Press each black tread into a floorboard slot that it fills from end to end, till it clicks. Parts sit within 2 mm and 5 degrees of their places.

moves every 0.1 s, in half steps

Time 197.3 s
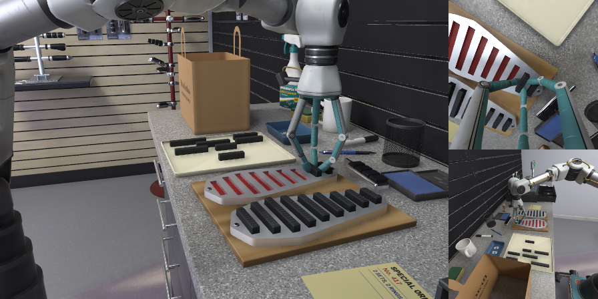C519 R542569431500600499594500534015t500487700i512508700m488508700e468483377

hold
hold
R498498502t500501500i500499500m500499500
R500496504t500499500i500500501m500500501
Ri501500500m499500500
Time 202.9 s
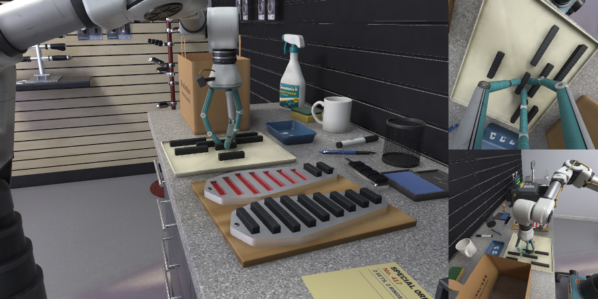C519 R498574485500600500473500596015t500488700i512508699m488508699e471483399

R498480502
R498462500500502500500
R504444492500508500500
R512440478500518500500
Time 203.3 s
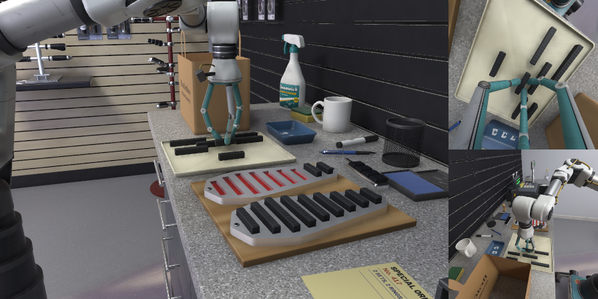C519 R498570485500600500474500596015t500488700i512508699m488508699e470482398

R529448454500536500500
R543462433500554500500e489478448
R556478411500570500500e489480442
R564488399500580500500
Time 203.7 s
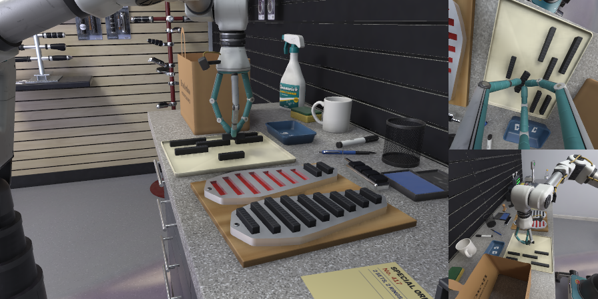C519 R504563476500600500497500600008t500488700i506507698m493507698e469478391

R568494393498586500500
R570496389498588500500
R570498389498590500500e489500442
R568498389500588500500e487498444
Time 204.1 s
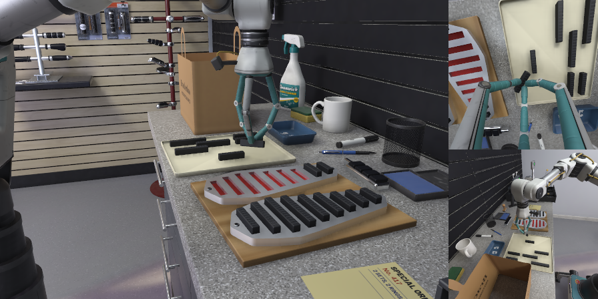C519 R515563459500600500543500590008t500488700i506507698m493507698e467477381

R570498389500588498500
R568498391500588498500
R566496397498582498500
R558498409498574500500e494506474
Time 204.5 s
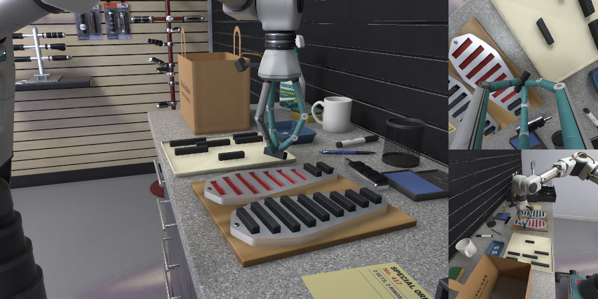C519 R526563441500600500579500561008t500489700i506507698m493507698e465477373

R545502427498560500500e496506482
R535508445498546500500e498508488
R523514464500530498500e502510492
R512518478500518498500
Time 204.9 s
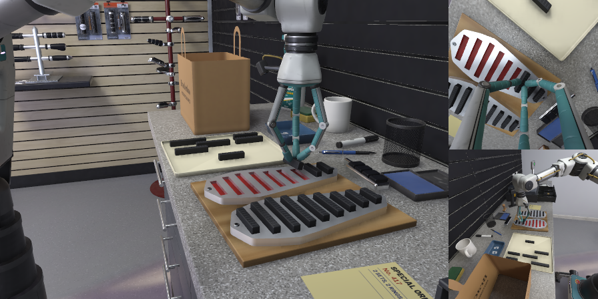C519 R533564431500600500593500536008t500489700i506507698m493507698e464478371

R504516490
R500512496
R498506500
hold
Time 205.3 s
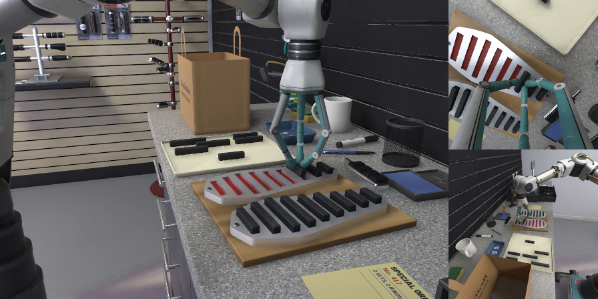C519 R534566430500600500595499533008t500489700i506508698m493507698e464479370

hold
hold
hold
R496496502496502490500
R494494504494502480500
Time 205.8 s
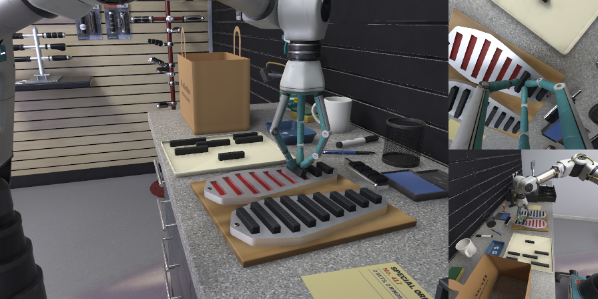C519 R534567430501600500595499533008t500488700i506508698m493508698e464478370

R494494504492504474500
R494494504494502478500
R496496504496502484500
hold
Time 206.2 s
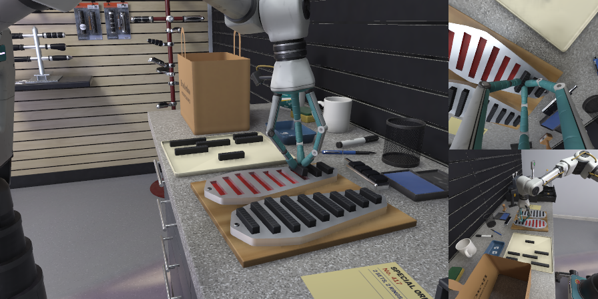C519 R534566430513599496594489531008t500489700i506508698m493508698e462475367

hold
hold
hold
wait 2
R502500498500500498500
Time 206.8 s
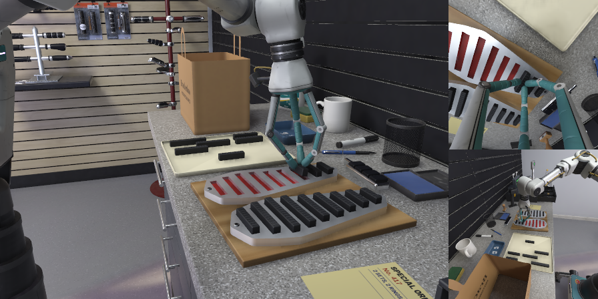C519 R534566430515599496594487531008t500489700i506508698m493508698e462475367

R506504496500500496500
R506508496
R502510498
R500510500
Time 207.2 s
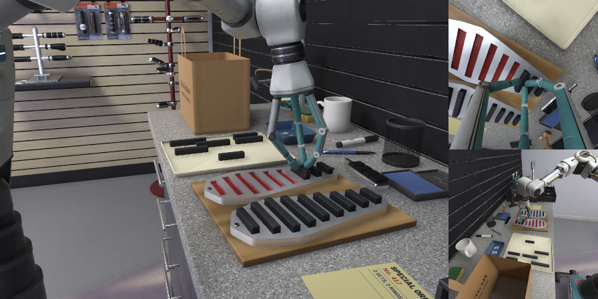C519 R535567429516599496594486531008t500489700i506507698m493508698e462476366

R498510502
hold
R498508500t500501500i509499502m491498503
Ri513498503m486496504
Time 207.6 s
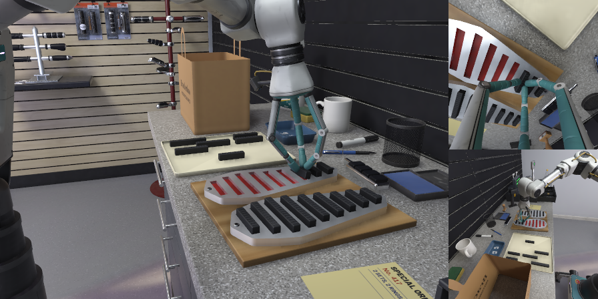C519 R535568429517599496594485531009t500488700i507507698m493508698e462476366

Ri518497504m482495505
Rt500504499i516497503m481494504
R498510500t500505498i509497502m484494502
Rt500507498i498498500m491493501
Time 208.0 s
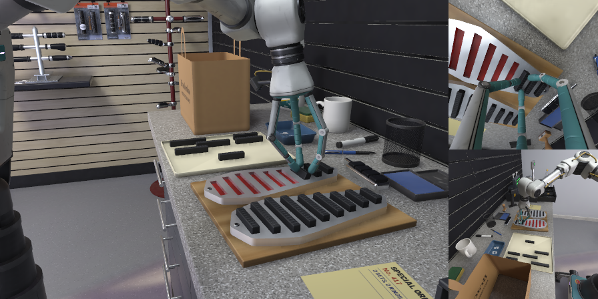C519 R536568429517598496594485531027t500488700i521507701m476507703e462476366

R496500500t500502500i487500498m517500495
R494492500i479500495
R492488504t500503500i473499493m517499495
R488482506t500503499i482497494m507499497e496486504
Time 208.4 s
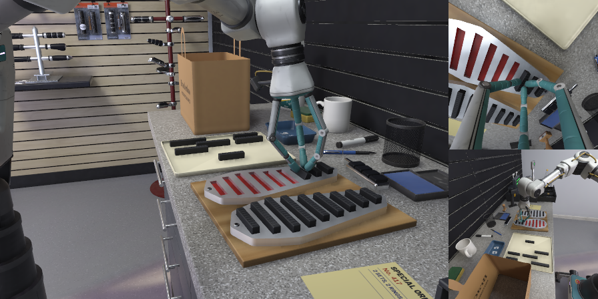C519 R535568429516599496594485531010t500489700i506508698m491508699e462476366

R488486508i501498500e498490504
Rt500499499i509499502
Rt500498501i511500503
Rt500498501
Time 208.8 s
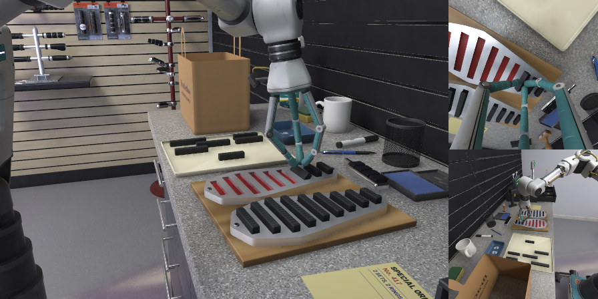C519 R534566430516599496594485531007t500490699i507506698m494508697e461474366

Ri504500501
hold
hold
R498484502
R496472502
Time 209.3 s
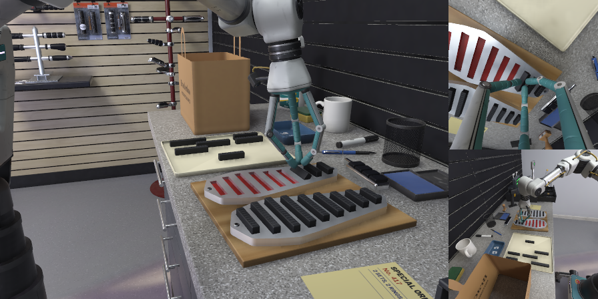C519 R534565430516599496594486531009t500489700i511506699m494507697e461474366

R490468510500492498500
R482474524502482496500
R465482545506464494500
R451488567508448490500e490500478
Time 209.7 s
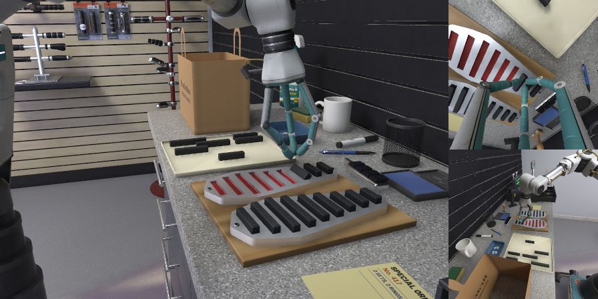C519 R532562434519598500590483541009t500489700i511506699m494507697e460473365

R437492585512434488500e490504474
R426496597514424486500e492510474
R424496603514418486500e496516476
R424498603514416484500e500522480
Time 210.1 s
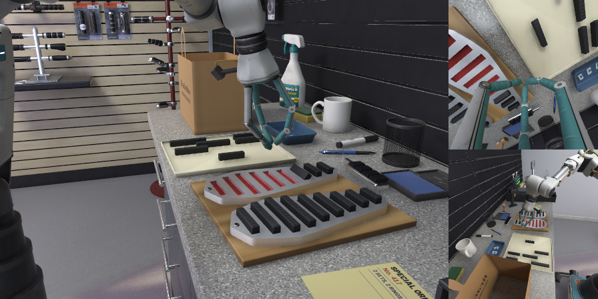C519 R521561449523596515565474571009t500489700i511506699m494507697e459473361

R424498605514416484500e504524486
R424500605516416484500e508526492
R424500607516416486500
R426500605516418486500
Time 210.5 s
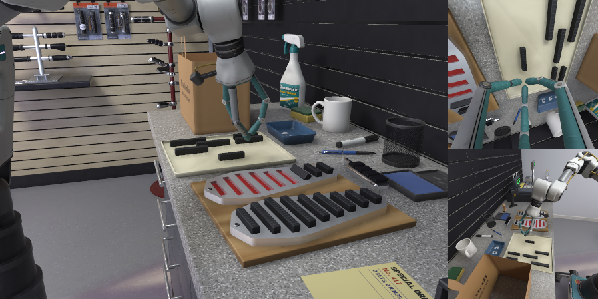C519 R510561466520593532525464590009t500489700i511506699m494507697e459476360

R432502599514422486500
R438506589512430488500
R451516573510442490500e520534516
R461524555508456492500e518532516
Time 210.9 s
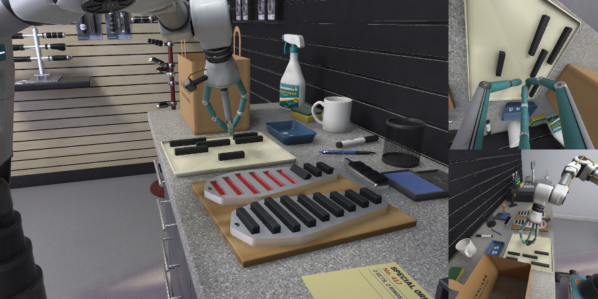C519 R500562481512589543489458590009t500489700i511506699m494507697e463481363

R473534538506470494500e514528510
R484534524504482496500e512526508
R490526512e506516502
Re504510502
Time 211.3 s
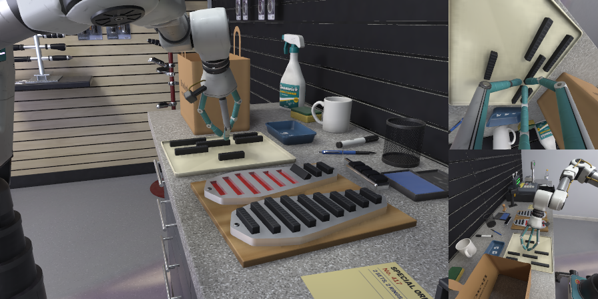C519 R498567484509588546479456587009t500489700i511506699m494507697e465485365

R496506504
hold
hold
hold
R498510500
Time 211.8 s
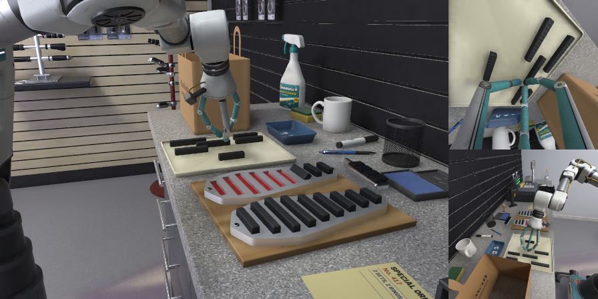C519 R498568485509588547479456587009t500489700i511506699m494507697e465485365

R498518500
R498522500
R498518502
R498512502
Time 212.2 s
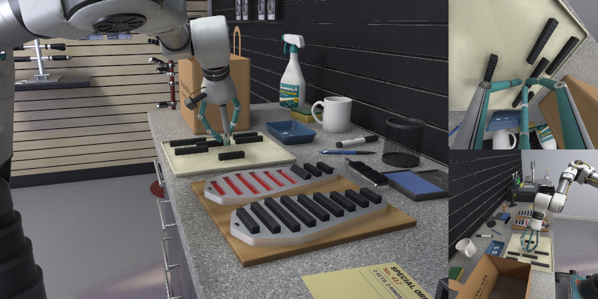C519 R498571484509588547479456587009t500489700i511506699m494507697e465487365

R498508504
R498504502
hold
hold
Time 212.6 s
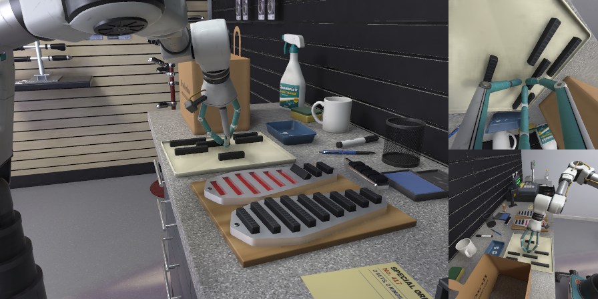C519 R498572484509588547479456587009t500489700i511506699m494507697e466487365

hold
R498468502t500493499i504502500m491501502
R498442500t500488499i509505500m486504502
R506428494498502502500t500484500i513508500m483507502
R514438480494504506500t500483500i515509500m484508501
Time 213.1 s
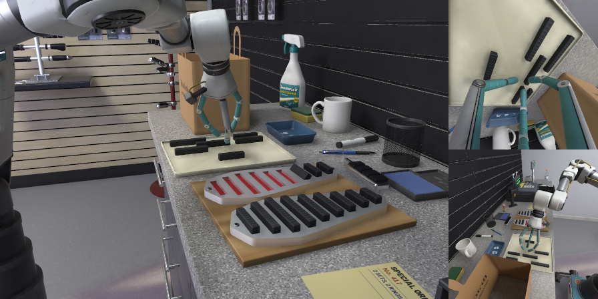C519 R498566484509588546479456587031t500477699i519511699m482511699e465485364

R535456461486508510500t500483500i515509500m484509500e490474498
R553470439480512514500t500483500i515509500m484509500e494476506
R567480421474516516500t500488500i511506500
R576488409470518517500
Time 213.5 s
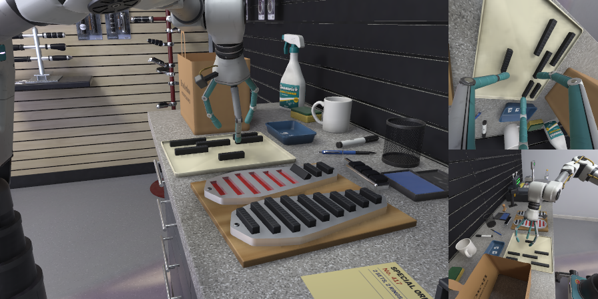C519 R505561476506592538487463592074t500456699i537522700m463522699e463481365

R582492403468518517500m498501500
R584494399468518519500e511498532
R586496399466520519500e513498542
R584496399466520519500e517500552
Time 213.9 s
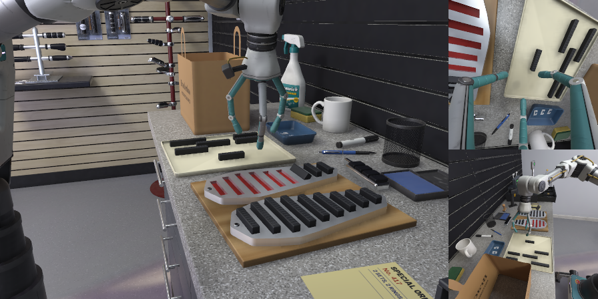C519 R518561459499597522499478597078t500454699i539523700m461523699e465480369

R586496399466520519500e521504564
R584496401468520517500
R580498407470518517500
R571500415472516516500
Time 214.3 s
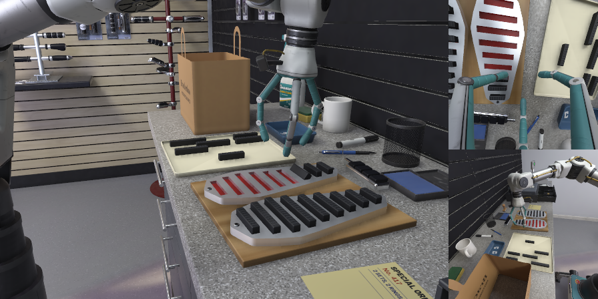C519 R531561442490599506511495599078t500454699i539523700m461523699e468481378

R555504433476512512500
R541508449480510508500
R525512466486506506500
R514512478
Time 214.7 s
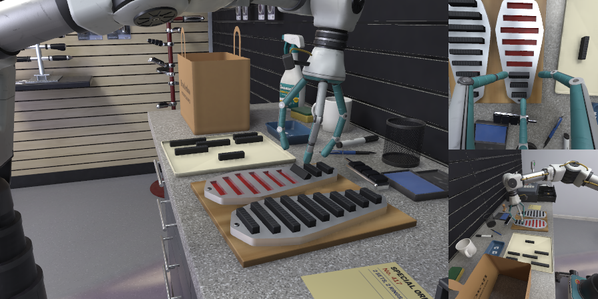C519 R538562433484599497517506598078t500454699i539523700m461523699e471485388

hold
R502504496498502500500
hold
hold
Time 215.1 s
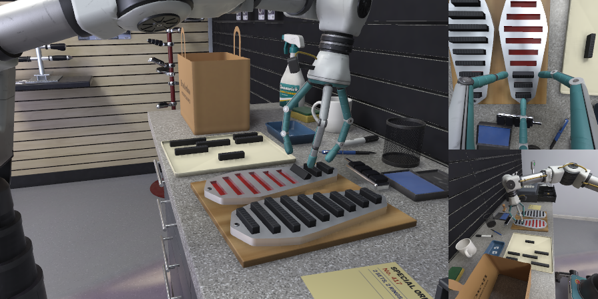C519 R540563430483598494518509598078t500454699i539523700m461523699e471487389

hold
Rt500499500i501501500m510494500
Rm513492502
Rm523486495
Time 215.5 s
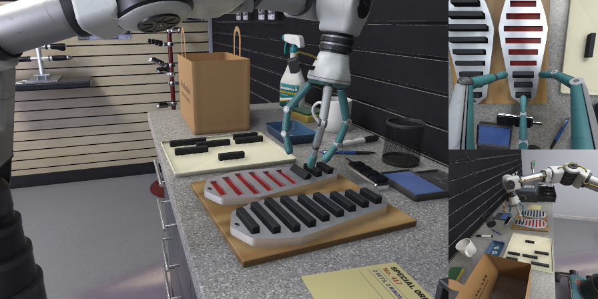C519 R540563430483598494518509598071t500453699i540523700m471516700e471487389

Rm523487494
Rm523487492
Rm522488490
Rm521488489
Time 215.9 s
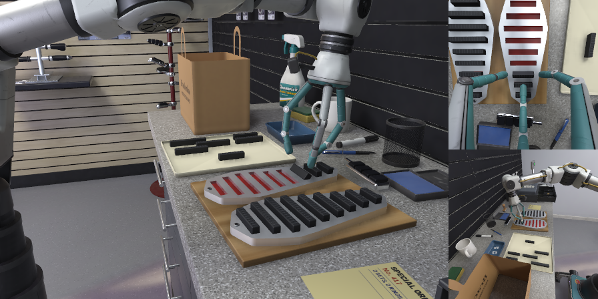C519 R540563430483598494518509598050t500453699i540523700m501499689e471487389

Rm520488488
Rm519489486
Rm517490486
Rm512493487
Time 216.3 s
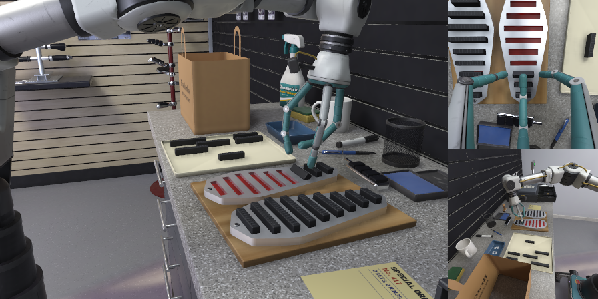C519 R540563430483598494518509598069t500453699i540523700m525485672e471487389

Rm507496489
Rm504498491
Rm503498491
R496500502m503499491
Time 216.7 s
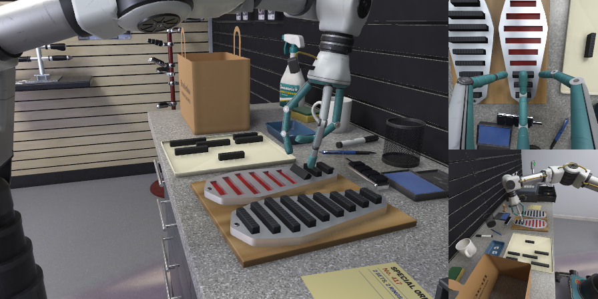C519 R540563430483598494518509598073t500453699i540523700m531482659e471487389

R498510502m502499491
R498522502
R498530500e504518502
R498532500e504516504
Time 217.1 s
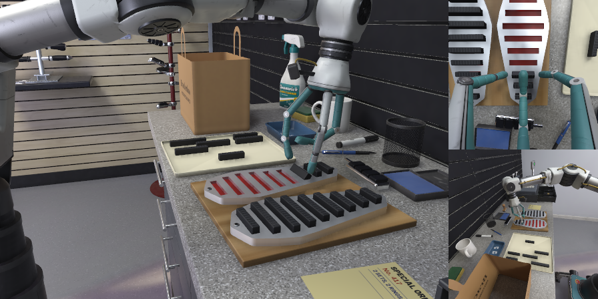C519 R540566430483598494518509598074t500453699i540523700m533481652e472488389

R496524500
R496516502
R496508502
hold
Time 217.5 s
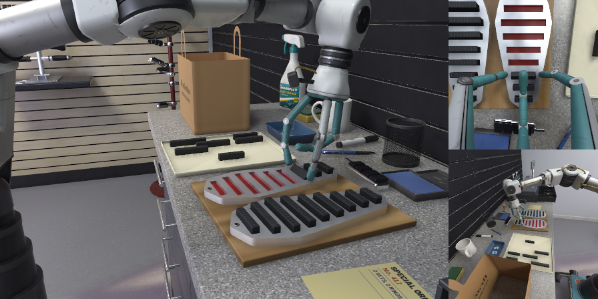C519 R540570430483598494518509598074t500453699i540523700m533481652e472489389

hold
hold
Rt500511500i491495500
hold
Ri492495500
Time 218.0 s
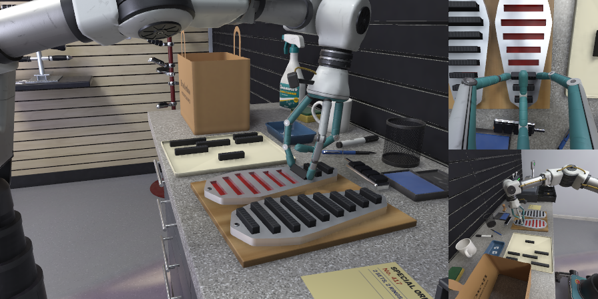C519 R540570430483598494518509598064t500462699i534520700m533481652e472489389

Rt500504500i496497500
Rt500505500i494495499
Rt500507500i491493499
Rt500508500i489491498
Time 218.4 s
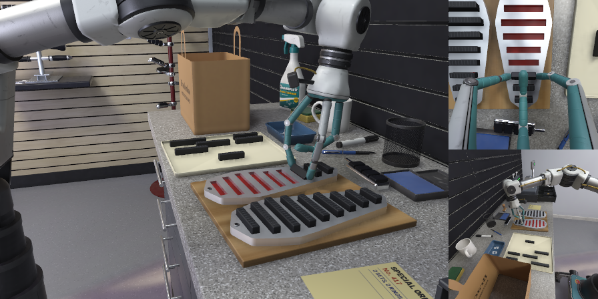C519 R540570430483598494518509598063t500463700i533520700m533481652e472489389

Rt500509500i487489498
Rt500510499i486487497
Rt500511497i485486496
hold
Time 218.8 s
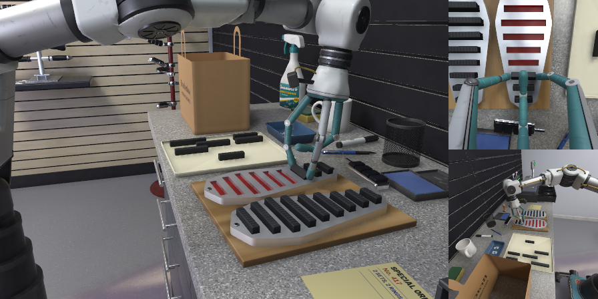C519 R540570430483598494518509598062t500463700i532520700m533481652e472489389

hold
hold
R498496502
R498492502
R498488502
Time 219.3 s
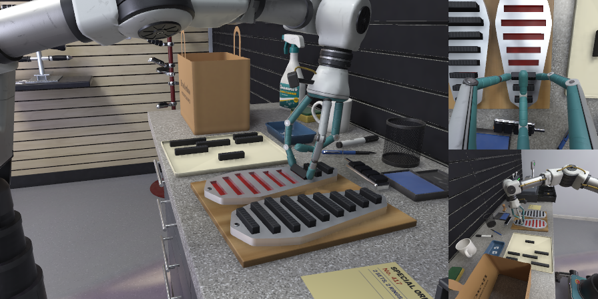C519 R540570430483598494518509598062t500463700i532520700m533481652e472489389

R498484502500500498500
R494482500502498490500
R492482498506496482500
R488484496508496472500
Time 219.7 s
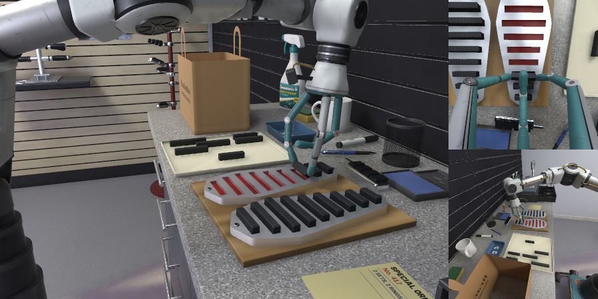C519 R540568430485599495518508598061t500463700i530521700m533481652e471487385

R484486496513498466500
R482488496515500460500e462466393
R480490498515500458500
R480490498517500458500
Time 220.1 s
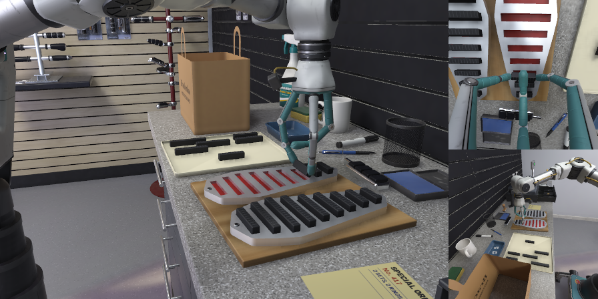C519 R540566430506600501517498598061t500463700i530521700m533481652e465481369

R480492498517500458500
R480494498517500460500
R480494498515500460500
R480496500515500462500
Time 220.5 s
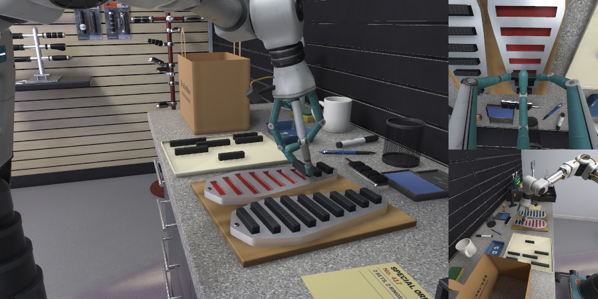C519 R539565429528596509516486598061t500463700i530521700m533481652e458480354

R482496500515498464500
R484498500513498468500e467518439
R486498500510498474500
hold
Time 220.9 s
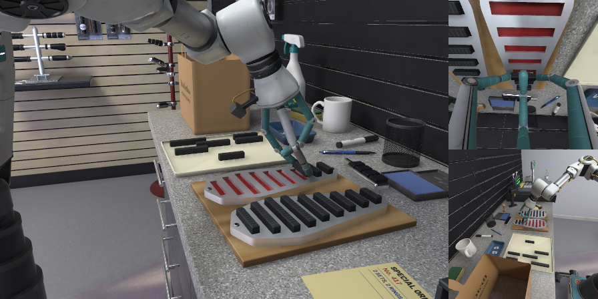C519 R538565429545588516512477597061t500463700i530521700m533481652e453482345

R492498502
hold
R496498502500500498500
hold
